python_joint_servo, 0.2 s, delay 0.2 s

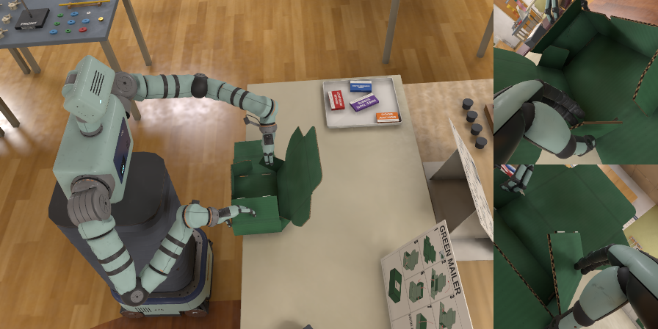R joints 20 38 -31 128 26 -75 62, 474 -141 95, 37 11 -92, 89 24 39, 81, tips 12 -9 104, 17 83 106, 4 87 105. L joints 61 38 -45 68 116 -83 -31, 568 124 76, -3 0 -100, -11 99 0, 24, tips 12 -20 104, 18 -57 105, 3 -56 106. Torso joints 239. Base. Camera 660 -950 1519, -10 59 -80, 99 2 -11
right.servo_j([0.350, 0.669, -0.539, 2.232, 0.447, -1.306, 1.087])
right.gripper.move(0.081)
right.move_thumb(0.012, -0.009, 0.104)
right.move_index(0.017, 0.083, 0.106)
right.move_middle(0.004, 0.087, 0.105)
left.servo_j([1.071, 0.662, -0.780, 1.182, 2.026, -1.452, -0.546])
left.gripper.move(0.024)
left.move_thumb(0.012, -0.020, 0.104)
left.move_index(0.018, -0.057, 0.105)
left.move_middle(0.003, -0.056, 0.106)
torso.move(0.239)
base.move(0.000, 0.000, 0.000)

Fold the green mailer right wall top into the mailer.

right.servo_j([0.352, 0.669, -0.541, 2.229, 0.453, -1.310, 1.085])
right.gripper.move(0.066)
right.move_index(0.018, 0.073, 0.108)
right.move_middle(0.003, 0.088, 0.105)
left.servo_j([1.071, 0.658, -0.784, 1.191, 2.015, -1.442, -0.530])
left.gripper.move(0.010)
left.move_thumb(0.012, -0.025, 0.104)
left.move_index(0.018, -0.048, 0.105)
left.move_middle(0.003, -0.046, 0.106)
